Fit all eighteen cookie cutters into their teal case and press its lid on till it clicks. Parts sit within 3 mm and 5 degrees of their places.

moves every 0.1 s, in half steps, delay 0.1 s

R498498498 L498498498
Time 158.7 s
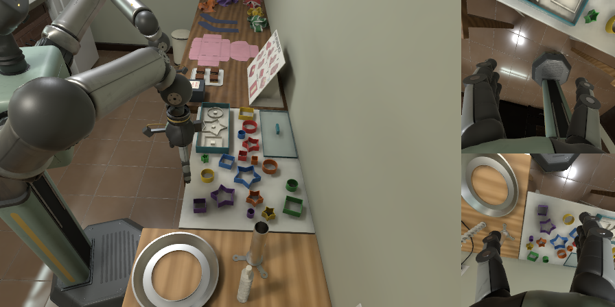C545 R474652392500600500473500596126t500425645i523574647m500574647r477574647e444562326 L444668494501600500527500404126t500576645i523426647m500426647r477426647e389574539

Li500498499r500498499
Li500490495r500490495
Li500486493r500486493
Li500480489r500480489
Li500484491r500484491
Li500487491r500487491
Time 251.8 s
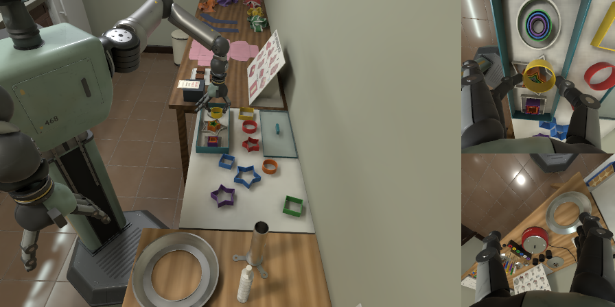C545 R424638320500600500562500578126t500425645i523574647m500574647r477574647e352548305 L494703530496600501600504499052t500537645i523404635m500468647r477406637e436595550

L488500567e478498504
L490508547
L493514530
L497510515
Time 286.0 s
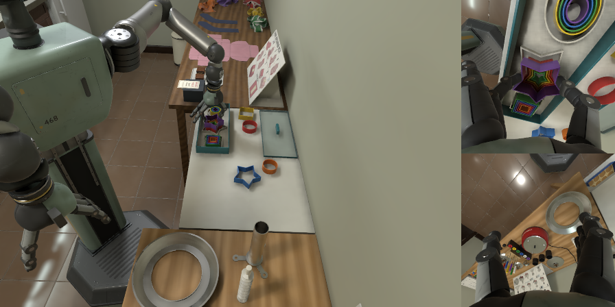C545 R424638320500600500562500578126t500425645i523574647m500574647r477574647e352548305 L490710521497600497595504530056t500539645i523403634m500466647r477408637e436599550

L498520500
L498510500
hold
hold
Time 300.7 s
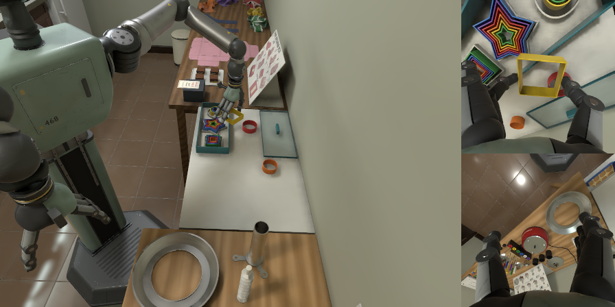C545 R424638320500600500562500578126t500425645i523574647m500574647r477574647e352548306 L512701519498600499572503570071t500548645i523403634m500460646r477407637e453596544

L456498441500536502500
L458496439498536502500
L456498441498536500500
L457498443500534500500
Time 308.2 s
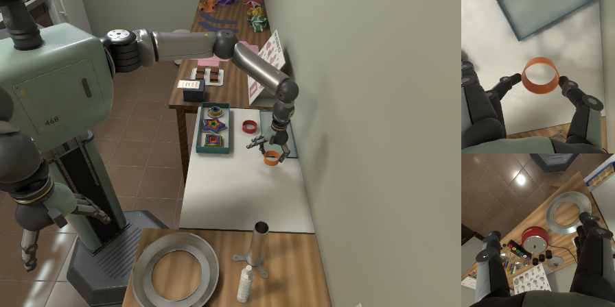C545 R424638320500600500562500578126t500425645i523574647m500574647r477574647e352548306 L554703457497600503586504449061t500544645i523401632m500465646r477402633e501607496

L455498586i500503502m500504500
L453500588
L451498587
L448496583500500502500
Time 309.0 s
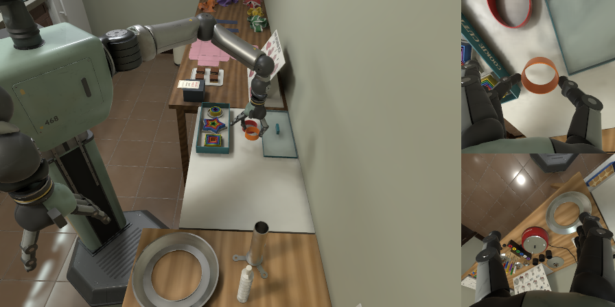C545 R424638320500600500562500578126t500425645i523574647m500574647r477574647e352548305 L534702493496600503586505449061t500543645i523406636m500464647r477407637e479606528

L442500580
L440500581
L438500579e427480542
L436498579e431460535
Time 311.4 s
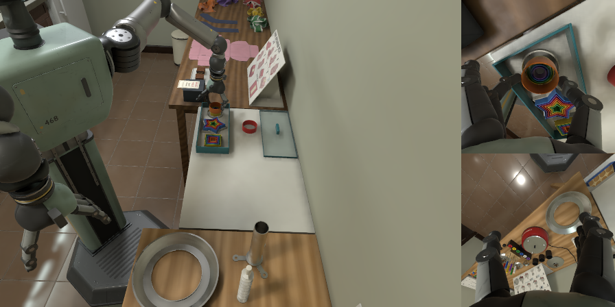C545 R424638320500600500562500578126t500425645i523574647m500574647r477574647e352548305 L492709548495600504586506449061t500543645i523406636m500464647r477407637e435595550

L498520500
L496510501
hold
hold
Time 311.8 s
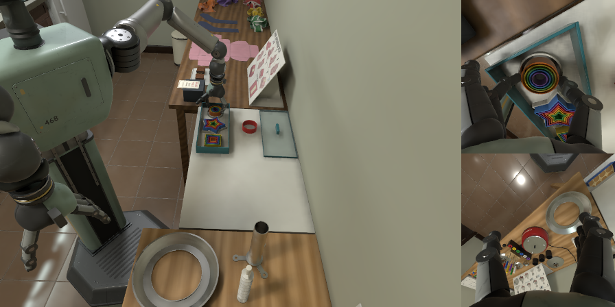C545 R424638320500600500562500578126t500425645i523574647m500574647r477574647e352548305 L492714548495600504586506449061t500543645i523406636m500464647r477407637e436598550

L498500498t500498500m500504500
L498502498t500499500m500501500
Lt500501500m500499500
hold
Lt500501500m500499500
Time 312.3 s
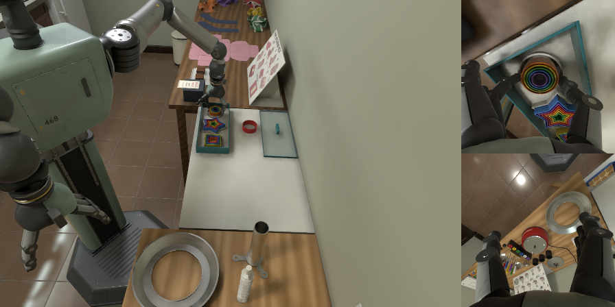C545 R424638320500600500562500578126t500425645i523574647m500574647r477574647e352548305 L492715547496600504586506449063t500544645i523406636m500463647r477407637e436598550

Lt500502500m500499500
L498496498t500504500m500497500
L500492498t500507500i500497498m500492500r500497498
L498470500t500510500i500494496m500488500r500494495
L500450500t500511500i500493495m500486500r500493494
L512458490500504500500i500495496
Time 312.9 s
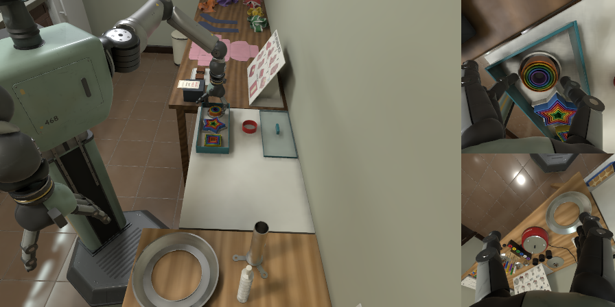C545 R424638320500600500562500578126t500425645i523574647m500574647r477574647e352548305 L492712547496600504586506449075t500550645i523403634m500456647r477403634e435597550

L530478478498510500500t500504500i500497497r500497498e526502495
L559492467498512500500t500501500e553516490
L581496454500512500500t500499500i500498498r500496496e572522484
L590498448500512500500i500496497r500496496e583520476
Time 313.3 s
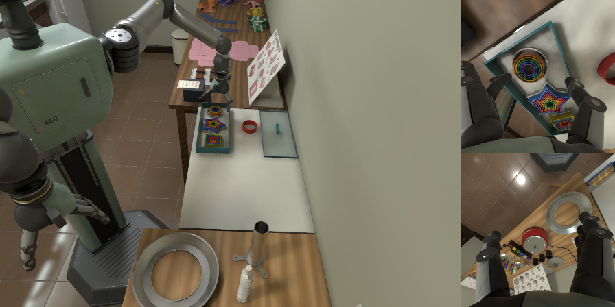C545 R423638320500600500562500578126t500425645i523574647m500574647r477574647e352548305 L499706543496600504583506444092t500556645i523400631m500447647r477401633e440597549

L588498447500510500500e586520470
L586496447500510500500i500498498e585520464
L586494449500512498500e582520458
L577498455500512500500e575522457
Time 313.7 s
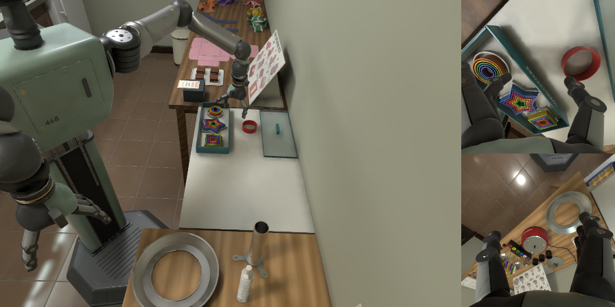C545 R424638320500600500562500578126t500425645i523574647m500574647r477574647e352548305 L519706532496600504578506437091t500555645i523397629m500447647r477398629e458601542

L564500462502510500500
L545512471502510498500
L527520483500510498500
L511514494500506500500
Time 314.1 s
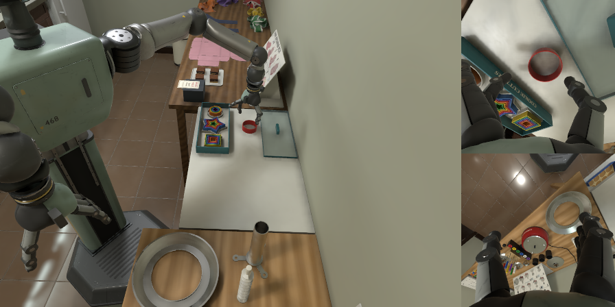C545 R424638320500600500562500578126t500425645i523574647m500574647r477574647e352548305 L534708523496600504572506431091t500555645i523397629m500447647r477398629e472605534

hold
hold
hold
L498512498500500498500t500498500m500501500
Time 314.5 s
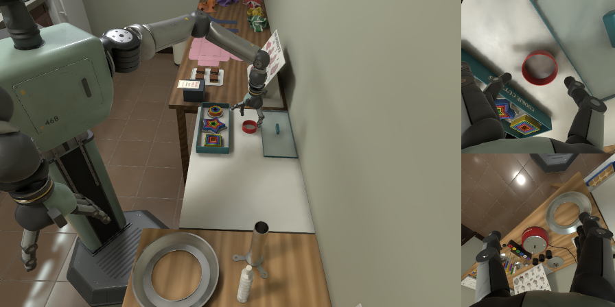C545 R424638320500600500562500578126t500425645i523574647m500574647r477574647e352548305 L536710522496600504570506429091t500555645i523397629m500447647r477398629e474606532

L498526498t500495500m500504500
L498534498
L498532500m500504500
L498518500500500498500m500504500
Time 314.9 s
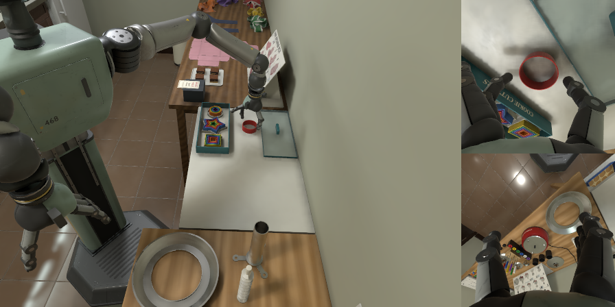C545 R424638320500600500562500578126t500425645i523574647m500574647r477574647e352548305 L536715522496600504570506429085t500552645i523397629m500449647r477398629e475607531

L496504501t500498500m500504500
Lt500498500m500504500
Lt500497500m500504500
Lt500497500m500505500
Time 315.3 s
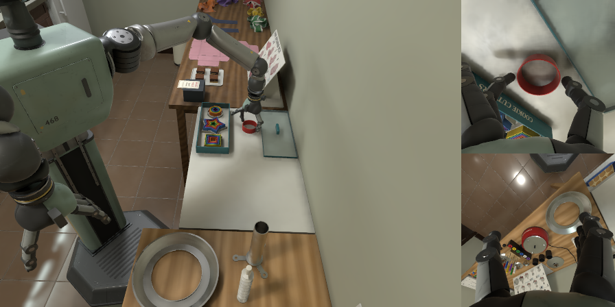C545 R424638320500600500562500578126t500425645i523574647m500574647r477574647e352548305 L536717522497600504570505429079t500550645i523397629m500453647r477398629e476607531

Lt500496500m500505500
Lm500505500
L498492500t500497500m500505500
L498468500t500500499m500502500
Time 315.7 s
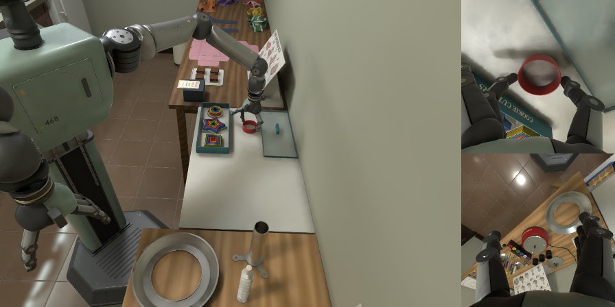C545 R424638320500600500562500578126t500425645i523574647m500574647r477574647e352548305 L536717522497600504570505429072t500547645i523397629m500458647r477398629e476607531

L496442501t500499500i500504503m500504500r500503503
L489426504500498500500t500497500i500506505m500505499r500504504
L476426511500494500500i500506505r500505504
L446454528500490500500i500505504r500505504e448486538
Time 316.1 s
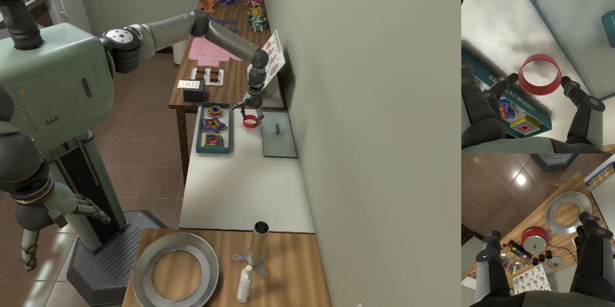C545 R424638320500600500562500578126t500425645i523574647m500574647r477574647e352548305 L535705523497600504571505430071t500548645i523401632m500459647r477400631e470604536

L415484546500488500500i500504503
L400498553500488500500r500504503
L399500556500488500500e417464536
L401500555498488500500e422466527
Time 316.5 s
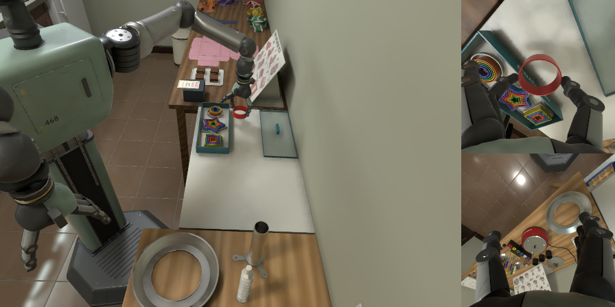C545 R424638320500600500562500578126t500425645i523574647m500574647r477574647e352548305 L520701531497600504576505435071t500548645i523406636m500459646r477404635e456600543

L406498552498488500500e421474523
L415498546500488500500e426480518
L426500540500488500500e439484511
L446510528500488500500e457500508
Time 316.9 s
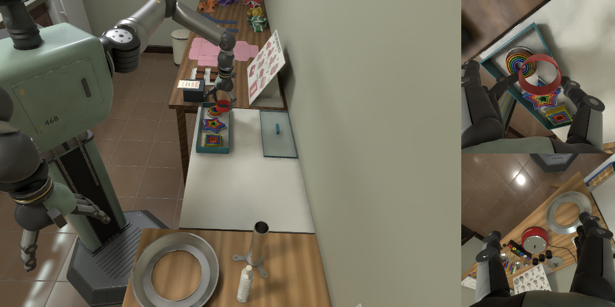C545 R424638320500600500562500578126t500425645i523574647m500574647r477574647e352548305 L500701543497600504582505443071t500548645i523406636m500459646r477406636e439594549

L465520517500488500500e478506504
L485516507
L494504503500498502500
hold
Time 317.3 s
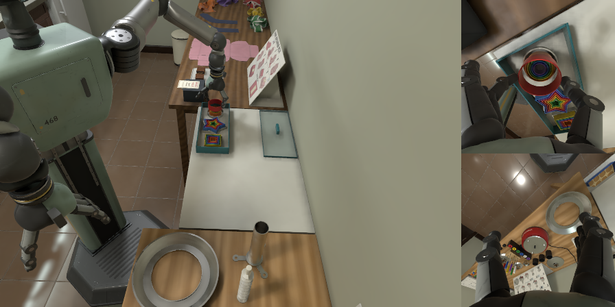C545 R424638320500600500562500578126t500425645i523574647m500574647r477574647e352548305 L492705547496600504586505449071t500548645i523406636m500459646r477406636e432594550

hold
L496500499500500498500
L496506499
L498516498
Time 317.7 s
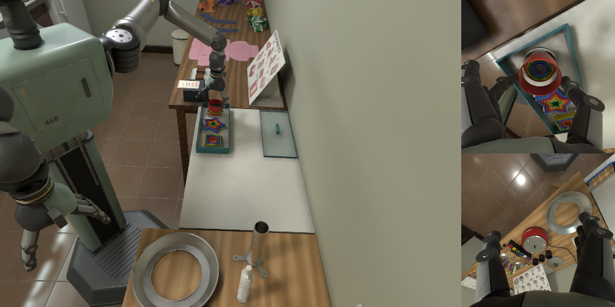C545 R424638320500600500562500578126t500425645i523574647m500574647r477574647e352548305 L492705547496600503586505449071t500548645i523406636m500459646r477406636e432594550

L500522500
L498522500
L498520498
L498516498
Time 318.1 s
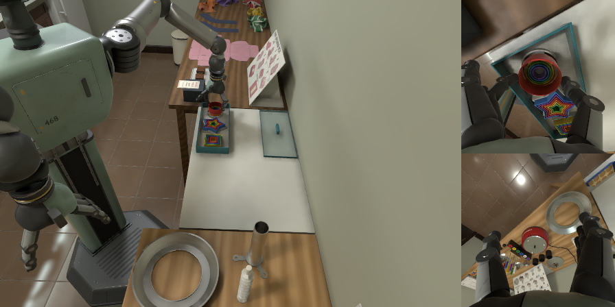C545 R424638320500600500562500578126t500425645i523574647m500574647r477574647e352548305 L492710547496600503586505449071t500548645i523406636m500459646r477406636e434595550

L498514500
L496512501
L498512498
L498506498
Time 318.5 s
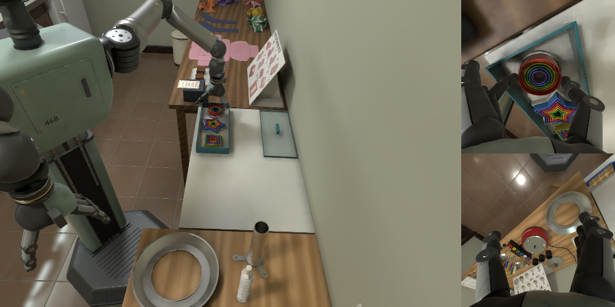C545 R424638320500600500562500578126t500425645i523574647m500574647r477574647e352548305 L492713547496600503586505449071t500548645i523406636m500459646r477406636e436596550

L498500500
hold
hold
L496500501i500501501m500503500
L496502501t500499500i500501500m500501500
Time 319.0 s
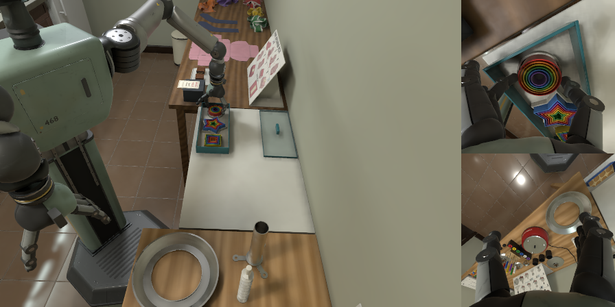C545 R424638320500600500562500578126t500425645i523574647m500574647r477574647e352548305 L492714547496600503586505449071t500548645i523406636m500459646r477406636e436596550

Lt500501500i500500499m500499500
Li500499499
Lt500502500m500499500
Li500499500m500499500
L498498498t500504500m500497500
L498492498t500506500i500498499m500492500r500497498e496504501
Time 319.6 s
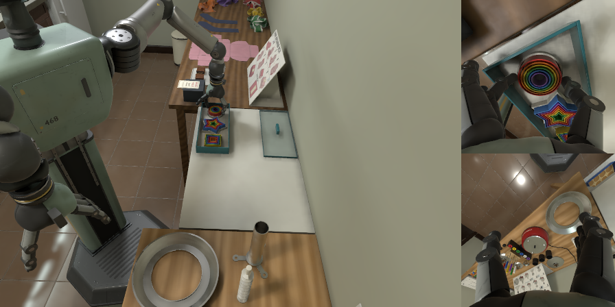C545 R424638320500600500562500578126t500425645i523574647m500574647r477574647e352548305 L492715547496600503586505449074t500549645i523405635m500458646r477406636e437597550

L498468498t500504500i500495496r500494496e482496503
L500448500t500502500i500494495r500493495
L506458497500496498500t500499500i500495496r500495496
L519476490502492498500i500496497r500497497
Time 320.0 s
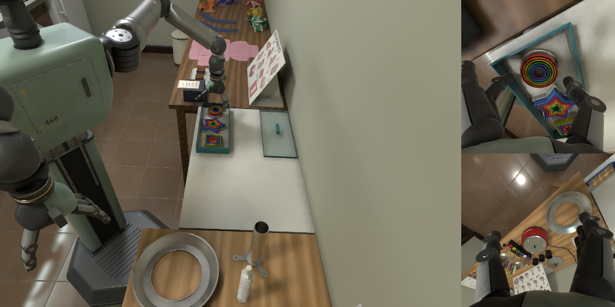C545 R424638320500600500562500578126t500425645i523574647m500574647r477574647e352548305 L492708547497600503586504450085t500553645i523401632m500451646r477400632e434595550

L551490478504488497500r500498498
L583496466506486497500i500499499
L595500462506486497500r500497497e582526481
L594498460506484497500e585530474
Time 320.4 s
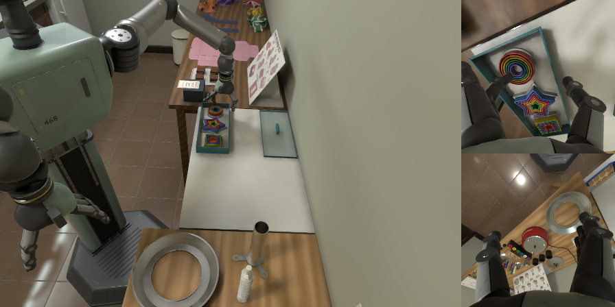C545 R424638320500600500562500578126t500425645i523574647m500574647r477574647e352548305 L506706542499600506591504458084t500552645i523398630m500450646r477400632e442596548

L596496460506484497500i500498498e591526465
L595496462506484497500r500496496e590524459
L595496462506484497500
L595496462507486497500
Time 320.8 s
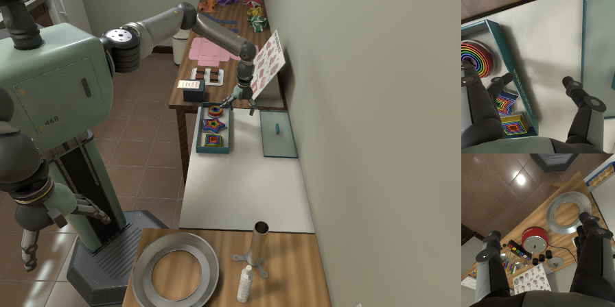C545 R424638320500600500562500578126t500425645i523574647m500574647r477574647e352548305 L527706533500600509595503470084t500552645i523399631m500450646r477400632e461602541

L596498460507486497500
L596498460506484497500
L597496461506484497500
L597496461507486497500
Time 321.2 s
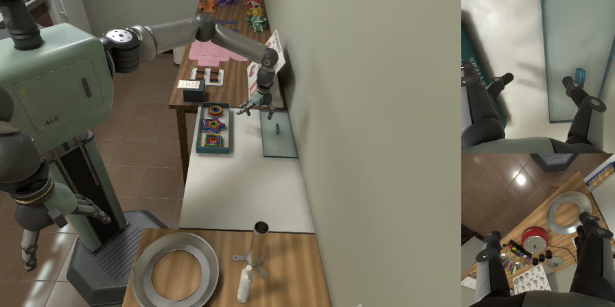C545 R424638320500600500562500578126t500425645i523574647m500574647r477574647e352548305 L549706525500599513598503481084t500552645i523399631m500450646r477400632e480608528

L587496465507486497500
L570498471507484497500
L549510481507484497500
L531522490507486497500
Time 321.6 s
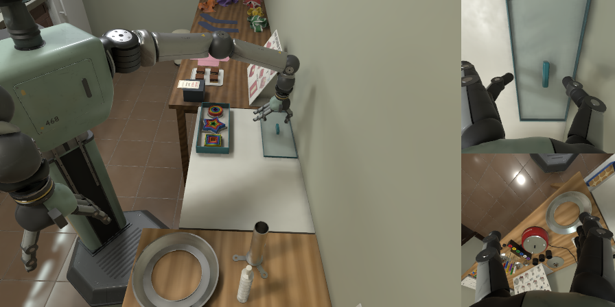C545 R424638320500600500562500578126t500425645i523574647m500574647r477574647e352548305 L566707517499598518600502493084t500552645i523399631m500450646r477400632e496614505

L514516497
hold
hold
hold
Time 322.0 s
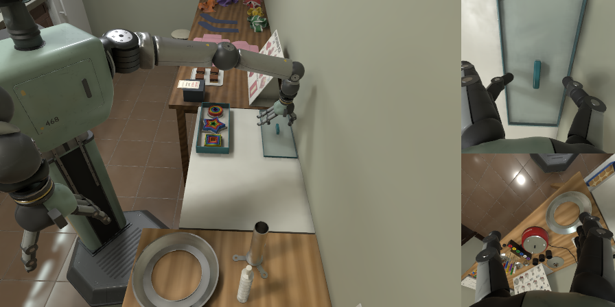C545 R424638320500600500562500578126t500425645i523574647m500574647r477574647e352548305 L570710516499598520600502498084t500552645i523399631m500450646r477400632e501618492

L496496499500498500500
hold
L495504495t500497500i500498498m500504500r500497498
L491514496t500493500m500507500
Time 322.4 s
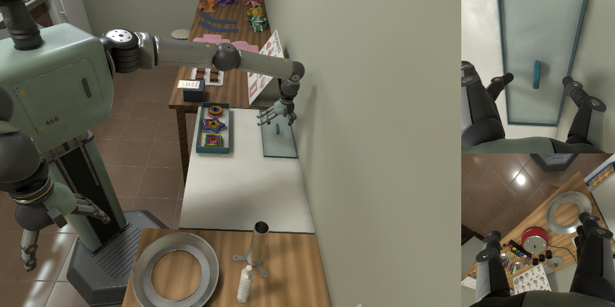C545 R424638320500600500562500578126t500425645i523574647m500574647r477574647e352548305 L570710516499598520600502499084t500552645i523399631m500450646r477400631e502618490

L489520498t500490500m500510500
L492520500t500490500m500512500
L494520499t500492500m500512500e501512486
L495520497t500494500m500512500e503510483
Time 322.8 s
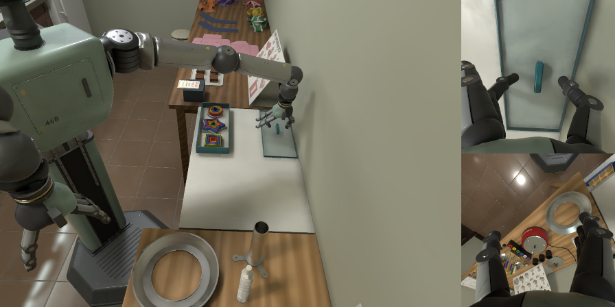C545 R424638321500600500562500578126t500425645i523574647m500574647r477574647e352548305 L569715516499598520600502498064t500543645i523400631m500461646r477398629e501620490

L496512499t500494500m500512500e501510484
L496504499500500498500t500492500m500512500e502512489
Lt500489500m500505500e501508494
Lt500488500m500505500e501504496
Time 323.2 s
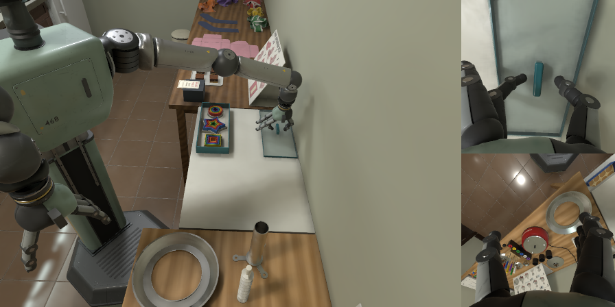C545 R424638320500600500562500578126t500425645i523574647m500574647r477574647e352548305 L569718516499598520600501499044t500536645i523400631m500475647r477398629e501622488

Lt500498500m500502500e501502496
L496496499t500499499i500499499m500506499r500503503e503500493
Lt500498500i500498498m500501500r500499500e503500493
Lt500495500
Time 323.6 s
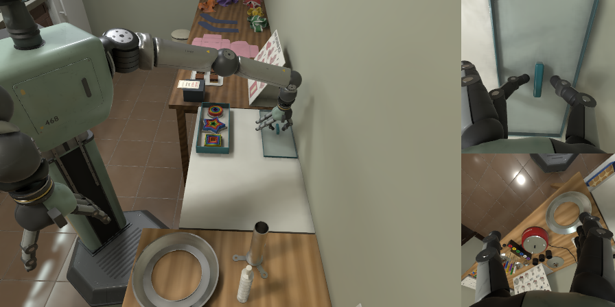C545 R424638320500600500562500578126t500425645i523574647m500574647r477574647e352548305 L569718516499598520600501498034t500530645i523400632m500479646r477398630e501622488

Li500497497r500499499
Lt500498500
Lt500498499i500498498m500504499r500501501
L492496500t500498500i500497497m500499500r500499499
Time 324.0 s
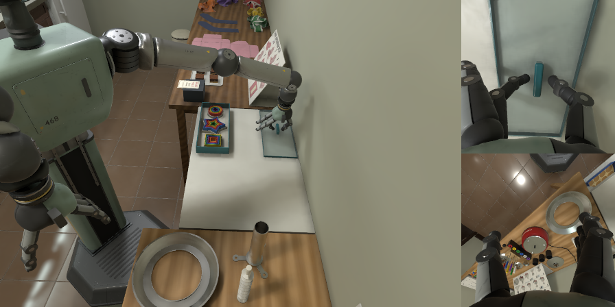C545 R424638320500600500562500578126t500425645i523574647m500574647r477574647e352548305 L569718516499598520600501498030t500526645i523401632m500478646r477399630e501622488

Lt500498499i500497497m500503499r500499499
Lt500497500i500499499m500503500r500501501
Lt500499500i500496496m500499500r500498498
Li500496496
Lm500500501r500498498
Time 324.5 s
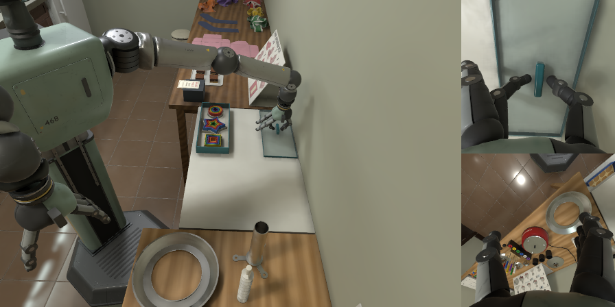C545 R424638320500600500562500578126t500425645i523574647m500574647r477574647e352548305 L569718516499598520600501499025t500524645i523402633m500481646r477399631e501622490

Lt500496500m500504500
Lm500504500
Lt500496500m500505500
Lt500496500m500504500
Lt500496500m500504500
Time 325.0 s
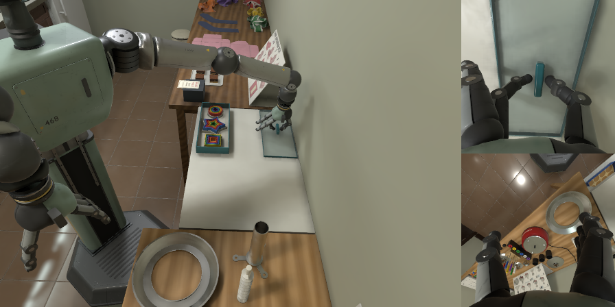C545 R424638320500600500562500578126t500425645i523574647m500574647r477574647e352548305 L569718516499598520600501498020t500520645i523402633m500483646r477400632e501622490

Lt500496500m500505500
Lt500496500
Lt500496500m500503500
Lt500498499i500496496m500505498r500498498
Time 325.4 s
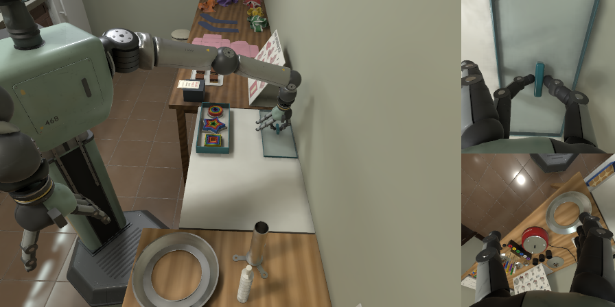C545 R424638320500600500562500578126t500425645i523574647m500574647r477574647e352548305 L569718516499598520600501498012t500517645i523402633m500487647r477400632e501622490

Lt500494497i500499499m500511495r500501500
Lt500491496i500502502m500516493r500504503
L494492499i500505504m500515493r500506505
L494466499t500490496i500505504r500505504
L494438499i500505504r500503502
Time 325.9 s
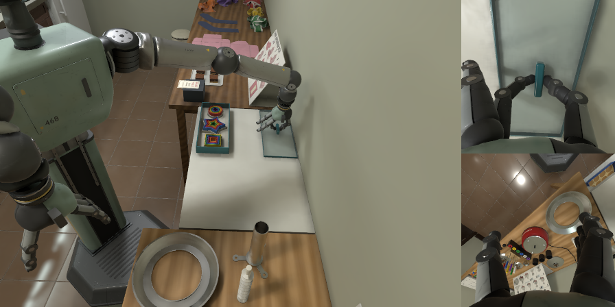C545 R424638320500600500562500578126t500425645i523574647m500574647r477574647e352548305 L569717516499598520600501498009t500516644i523405636m500489646r477406637e501621491

L492422500i500504503r500503502
L484424501i500503502
L460454503r500503502
L436484508
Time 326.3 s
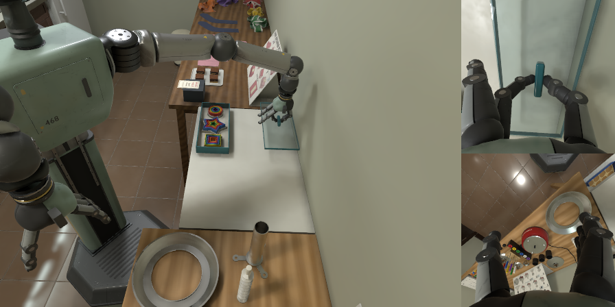C545 R424638320500600500562500578126t500425645i523574647m500574647r477574647e352548305 L568703516500598520600501498009t500516644i523410639m500489646r477410639e498612501

L420496509
L412498508i500502501
L405498506498500502500
L403496502
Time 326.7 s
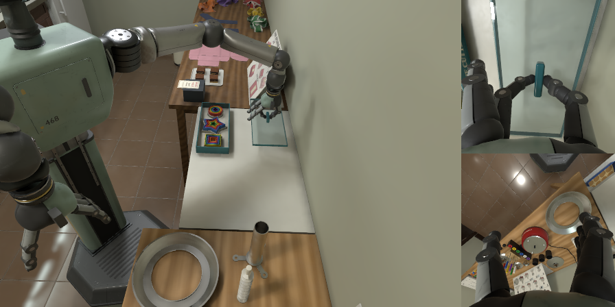C545 R424638321500600500562500578126t500425645i523574647m500574647r477574647e352548305 L553702518500598521600500498009t500516644i523411640m500489646r477412641e486608521

L402496500i500503501
L398498501
L396498501i500504502
L392498500i500505503
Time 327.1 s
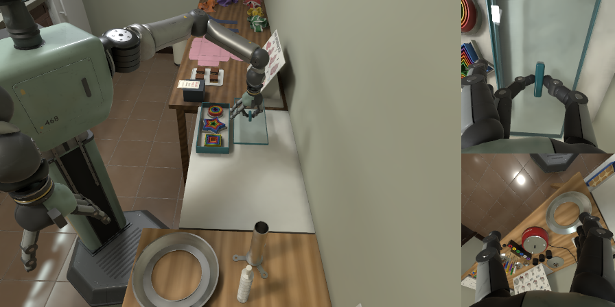C545 R424638320500600500562500578126t500425645i523574647m500574647r477574647e352548305 L531702519500598521600500498009t500516644i523415642m500489646r477413641e472604534

L387498497e437460534
L387496497498498502500e442454527
L395496495e447466522
L409498493
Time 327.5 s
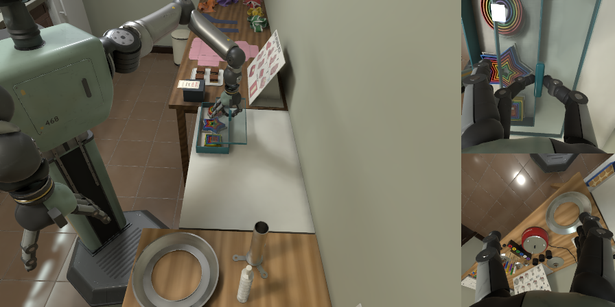C545 R424638320500600500562500578126t500425645i523574647m500574647r477574647e352549305 L508702519500598521600501499009t500516644i523420645m500489646r477413641e457597543

L428508495
L453516499
L475512499
hold
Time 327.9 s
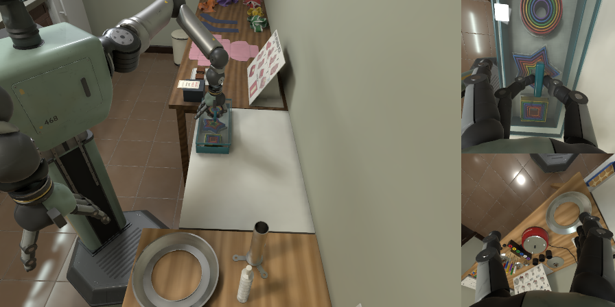C545 R423638320500600500562500578126t500425645i523574647m500574647r477574647e352548305 L493704518500598520600501499009t500516644i523420645m500489646r477413641e449593546

hold
L498498500
hold
hold
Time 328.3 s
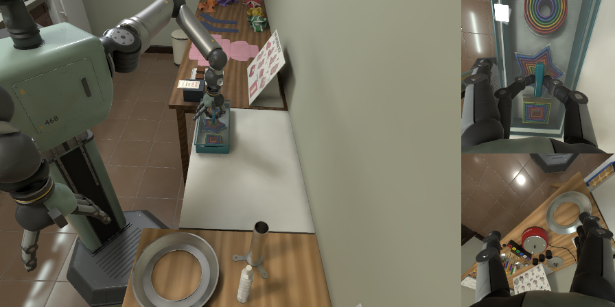C545 R424638320500600500562500578126t500425645i523574647m500574647r477574647e352548305 L492705518499598520600501499009t500516644i523420645m500489646r477413641e449593546

L500498498
L501502496500500502500
L499504496
L498506498
